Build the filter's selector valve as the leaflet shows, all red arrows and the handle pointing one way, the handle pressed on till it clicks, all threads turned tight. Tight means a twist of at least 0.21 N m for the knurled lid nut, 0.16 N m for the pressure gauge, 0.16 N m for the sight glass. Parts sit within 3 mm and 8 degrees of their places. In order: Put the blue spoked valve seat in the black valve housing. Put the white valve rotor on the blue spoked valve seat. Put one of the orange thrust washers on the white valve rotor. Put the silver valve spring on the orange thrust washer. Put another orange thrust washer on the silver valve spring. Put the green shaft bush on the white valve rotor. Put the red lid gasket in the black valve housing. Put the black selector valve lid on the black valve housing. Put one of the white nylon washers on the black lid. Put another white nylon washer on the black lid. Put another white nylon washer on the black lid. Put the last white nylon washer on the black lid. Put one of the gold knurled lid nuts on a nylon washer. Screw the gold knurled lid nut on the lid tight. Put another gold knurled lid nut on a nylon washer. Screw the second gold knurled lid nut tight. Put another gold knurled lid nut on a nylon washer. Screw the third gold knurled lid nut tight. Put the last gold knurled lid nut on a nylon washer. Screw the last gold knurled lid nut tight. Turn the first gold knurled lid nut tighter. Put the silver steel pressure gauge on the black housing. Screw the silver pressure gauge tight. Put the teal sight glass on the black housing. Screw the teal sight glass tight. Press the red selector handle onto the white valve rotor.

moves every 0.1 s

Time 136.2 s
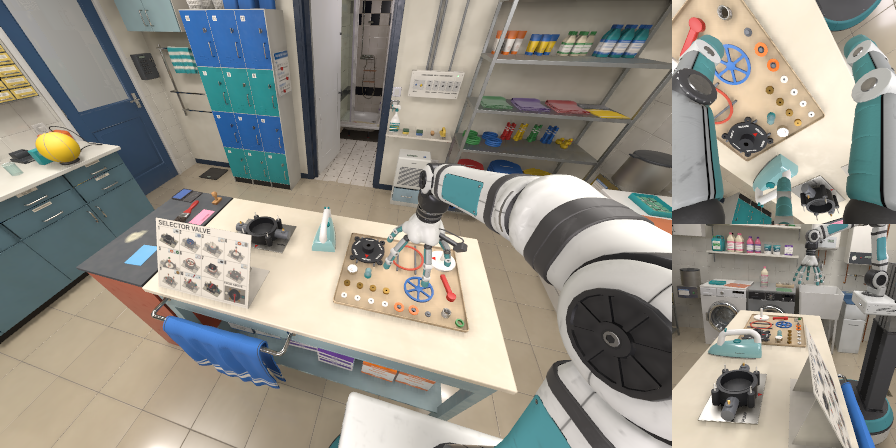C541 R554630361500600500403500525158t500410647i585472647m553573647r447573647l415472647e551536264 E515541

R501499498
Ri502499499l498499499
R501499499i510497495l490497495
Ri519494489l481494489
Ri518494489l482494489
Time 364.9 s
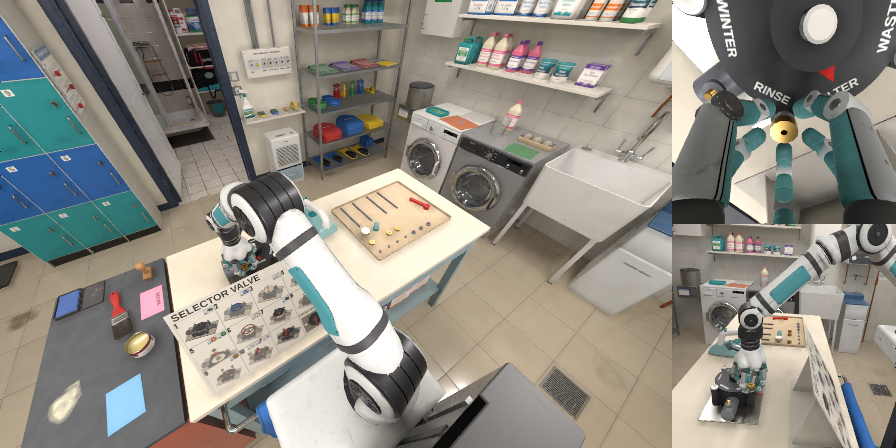C544 R408689382501600501563500422039t500473647i526491646m516523646r484522647l474491646e469567327 E467544

Rm498496500r503496500l504502500
R501499499500501500500t500506500i495502500m497495500r503495500l506502500
Rt500504500i494502500m497495500r503495500l506502500
R501499500500502500500t500501499i498501499m499499499r501499499l502500499
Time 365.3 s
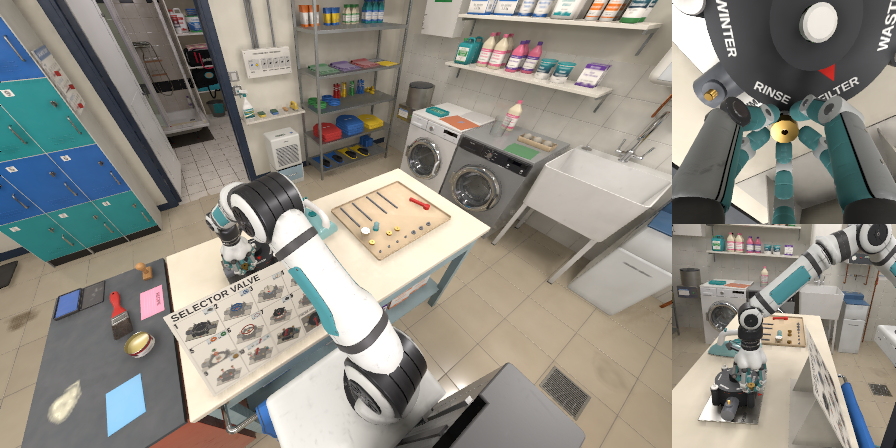C544 R408689382501600501562500421027t500480647i522493647m513518647r487517647l479493647e469567327 E467544

R502499500500503500500t500506497i492503496m495494496r505494496l508502496
R502499500500504500500t500509495i488504493m493490493r507491493l511504493
R501498500500509501500t500510495i487504493m492489493r508489493l513504493
R502498500500526501500t500515492i482506489m488484489r511484489l518506489
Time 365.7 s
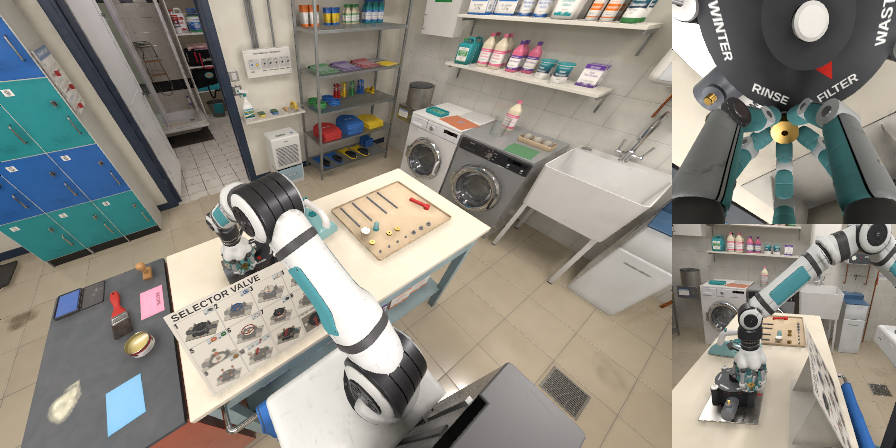C545 R408690382501600501555500417023t500481646i518494645m512516646r489516645l483494645e469567327 E467544

R502498500500543500500t500515492i480506488m487483488r512483489l519506489
R502498500500551500500r511483488l519507488
R502498500500552500500l518507489
R502498499500552500500i482506489m489483489r511484489l517507489
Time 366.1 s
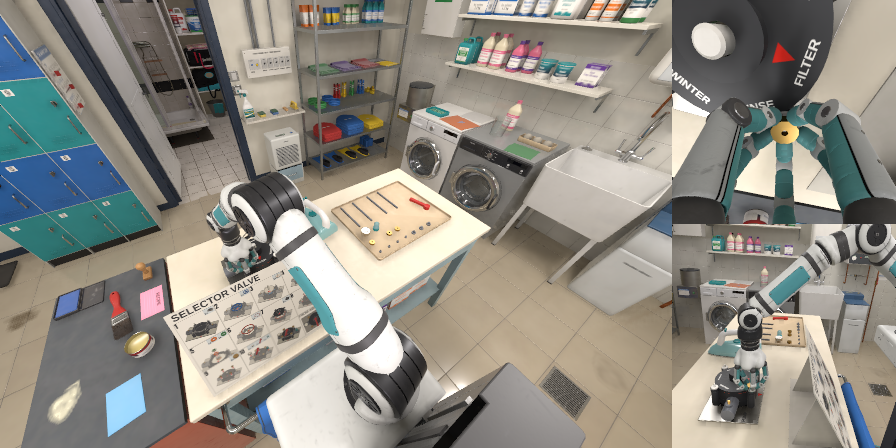C545 R408690382501600500489500401021t500482646i517495645m511516645r489515645l483494645e469567327 E467544

R502498499500553500500t500514492m489484489r510484489
R502498499500553500500
R502498499500553500500m490484490r510485490l516506490
R502498499500553500500
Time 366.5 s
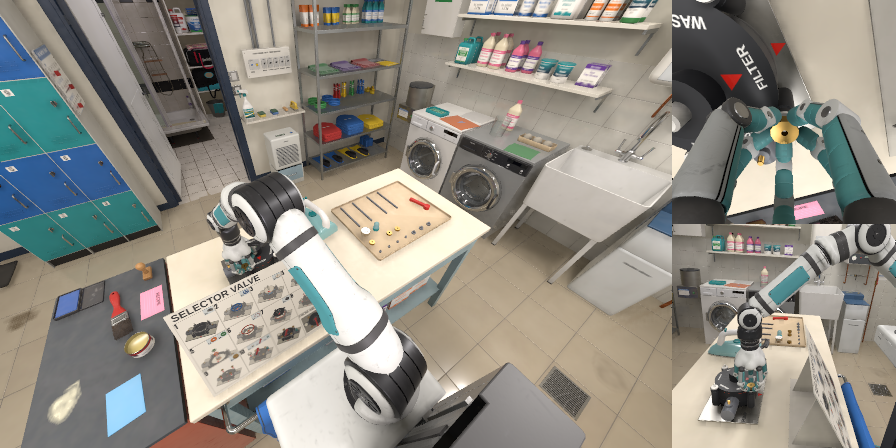C545 R408690382501600499422500437021t500482646i517495645m512516645r489515645l483494645e469567327 E467544

R502498499500552500500
R502498499500552500500t500513493i483505490
R502498499500553500500
R501498499500553500500
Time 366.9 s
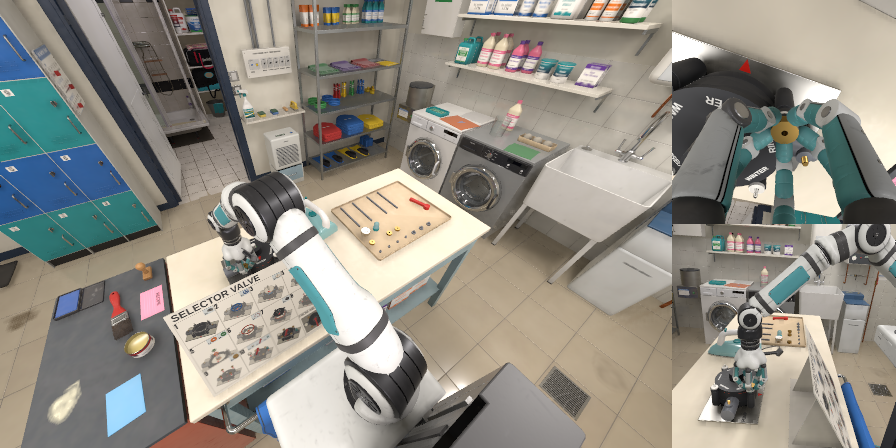C545 R408690382500600499401501510022t500482646i517495645m512516645r489515645l483494645e470567327 E467544

R501498499500553501500
R501498499500553501500
R501498499500552500500m490485491r509485491
R501498499500552500500
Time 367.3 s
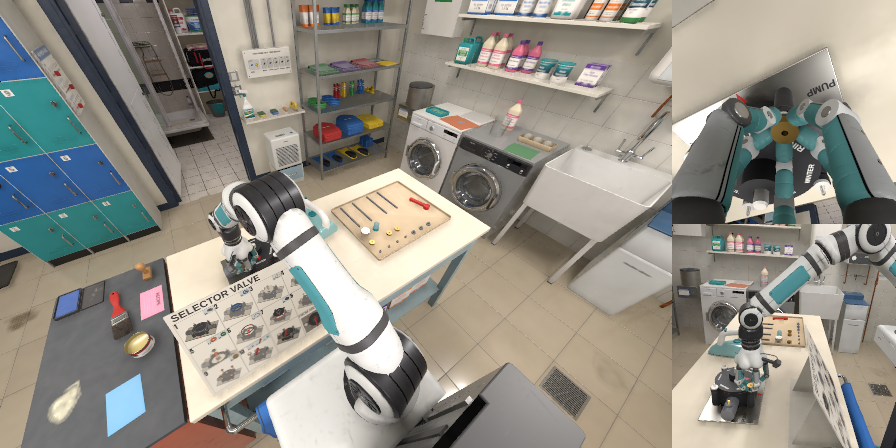C545 R408690382499600499430500571022t500482646i517494645m512516645r489515645l483494645e470567327 E467544

R501498499500553500500
R501498499500553500500m490485490l515507490
R501498499500553500500
R501498499500553501500i484505490r508485491l515507491
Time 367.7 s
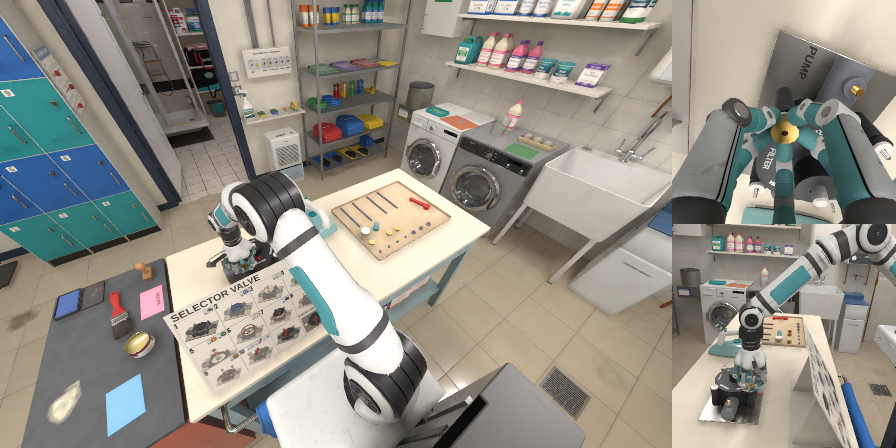C545 R408690382499600500510500599022t500482646i517495645m512516646r489515646l483494645e470566327 E467544

R501498499500552501500t500512493l515506491
R501498500500552500500
R500498500500553500500m490486491
R501498500500553500500
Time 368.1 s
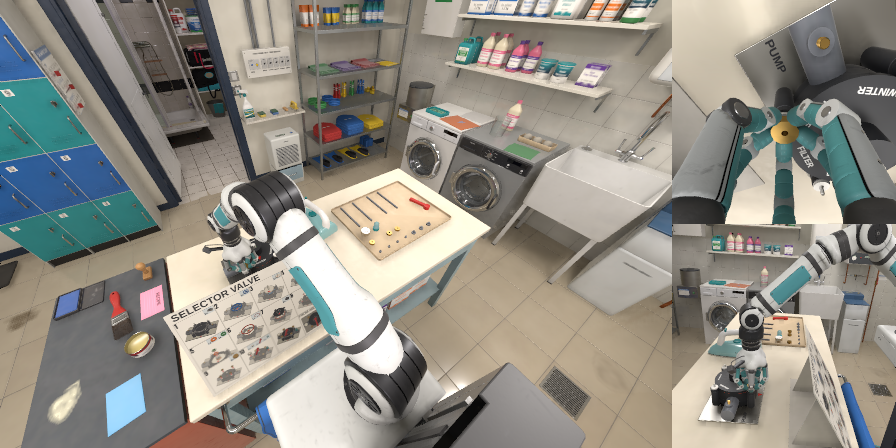C545 R408690382499600501577500564022t500482646i517495645m512516646r489515646l483494645e470566327 E467544

R501498500500553500500
R501498500500553500500
R501498500500552501500m491485490
R501498500501552501500
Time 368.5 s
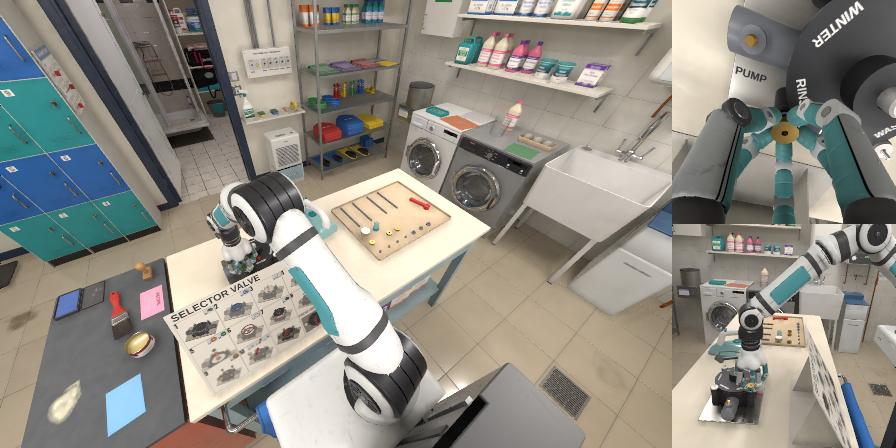C545 R408690382500600501600500491022t500482646i517495645m512516646r489515646l483494645e469567327 E467544

R501498500501549500500
R501498500500531500500
R501498500500512500500
hold
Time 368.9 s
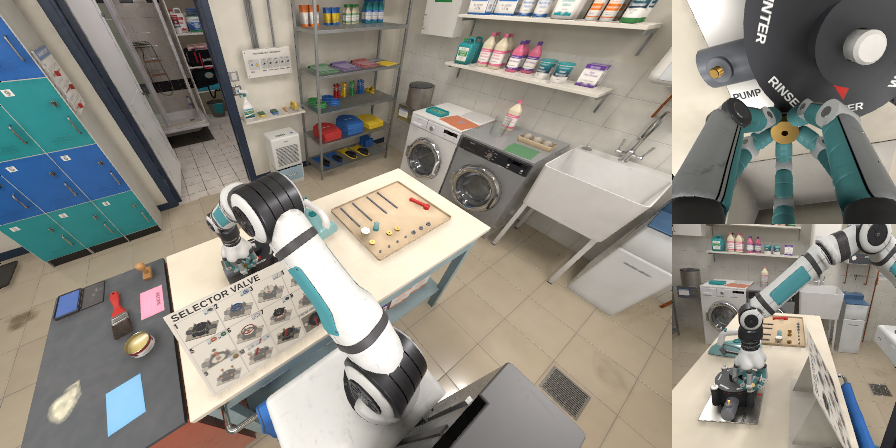C545 R408690382501600501584500446022t500482646i517495645m512516646r489515646l483494645e469567327 E467544

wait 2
Rt500513493i483504490m490485490r509485490l515507490
Rt500507497i491502496m495492496r505492496l508504496
Rt500499500i499500500m500499500r500499500l501500500
R502498500500499500500i501500500m501500500r500501500l499500500
Rm500500499r499500500
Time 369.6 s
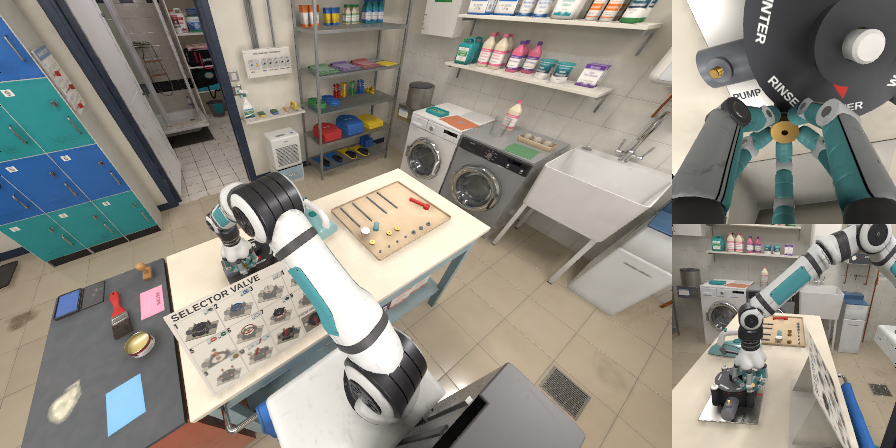C544 R408690382501600501585500447025t500480646i519494646m513517646r488516646l482494646e469567327 E467544

R501499500500499501500t500500499i501500499m500500499r499500499l499500499
R501499499500498501500t500499499m501501499r499501499
R502498499500496500500t500494500i505498500m503504500r497504500l495499500
R502498500500495500500t500493500i506498500m504505500r496505500l494498500
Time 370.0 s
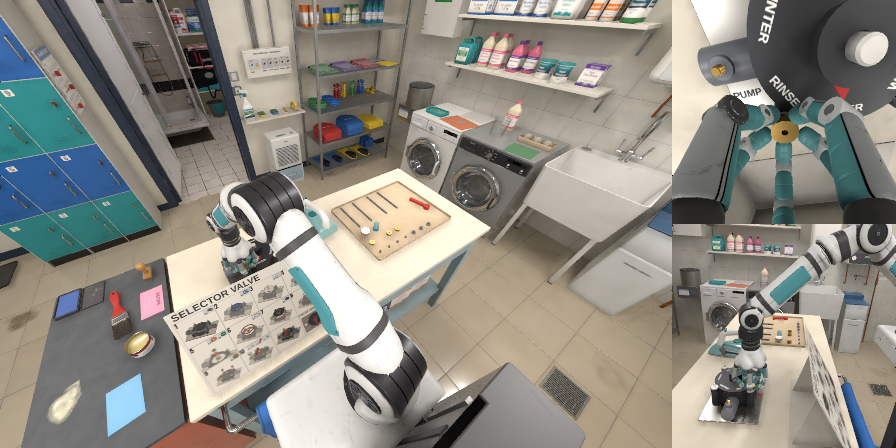C544 R408690382500600501586500450028t500479645i520494645m514519646r487518646l480493645e469566327 E467544

R501499500500484500500t500494501i505498501m503504501r497504501l494498501
R501499499500465500500m501502501
R501499499500452500500
R502499499500448500500
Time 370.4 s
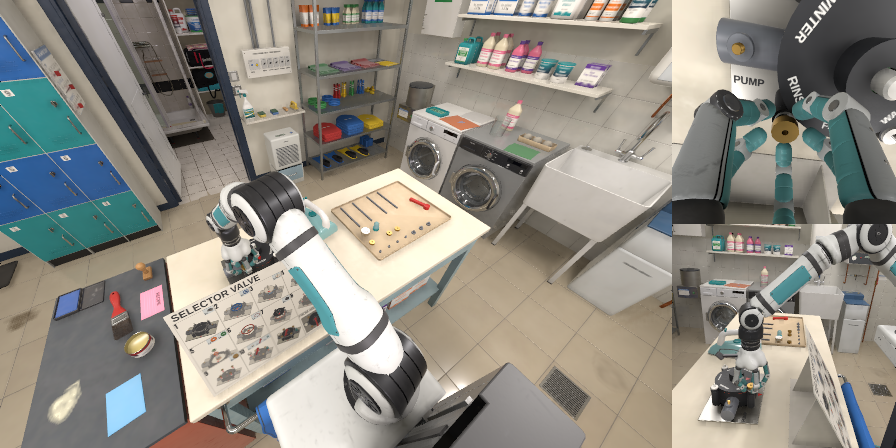C544 R408690382500600501600500492038t500473646i525492646m516523647r484522646l475492646e469566326 E467544

R502499499500447500500i501499500
R502499499500447500500
R502499500500448500500
R502499500500448500500
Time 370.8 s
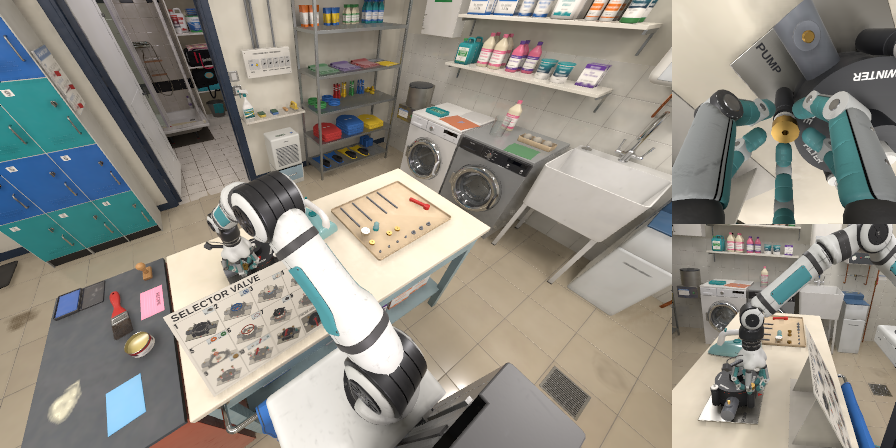C544 R408690382500600501576500565039t500473646i526491646m516523647r484522646l475492646e470566326 E467544

R501499500500447500500
R501499499500447500500
R502499499499448500500
R502498500499448500500
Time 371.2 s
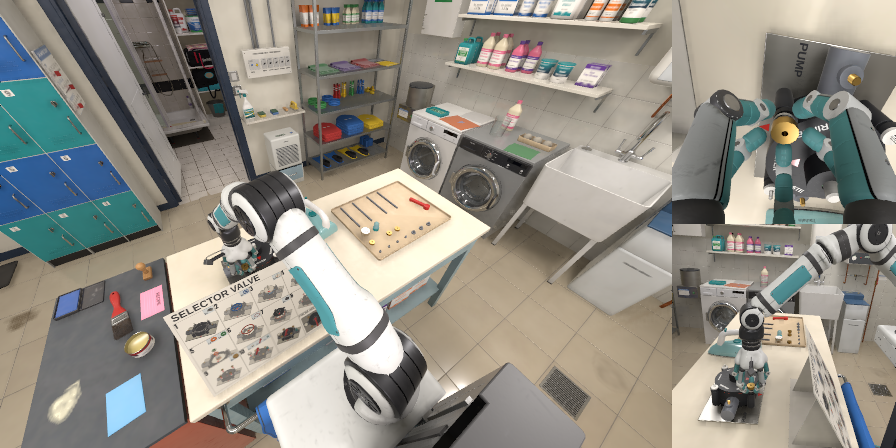C544 R408690382499600500508500600039t500473646i526491646m516523647r484522646l475492646e470566327 E467544

R502499501500447500500
R502499500500447500500
R502499500500448500500
R502499500500448500500
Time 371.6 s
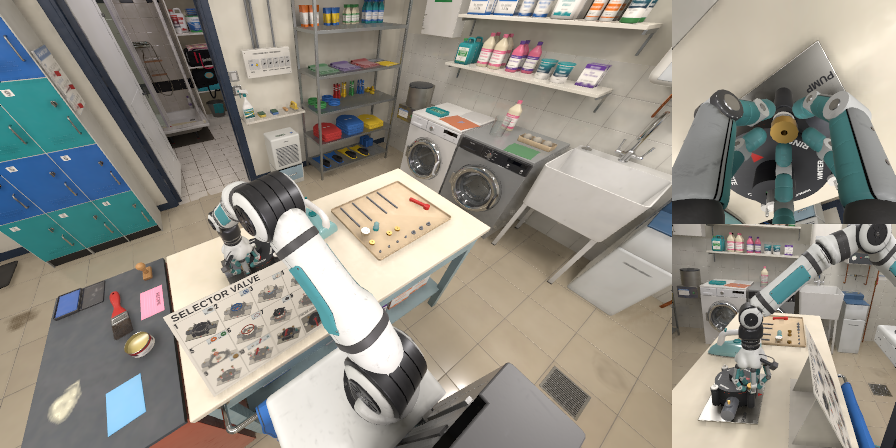C544 R408690382499600499436500576039t500473646i526491646m516523647r484522646l475492646e470567327 E467544

R502499500500447500500
R501499500500447500500
R501499500500447500500
R501499500500448500500
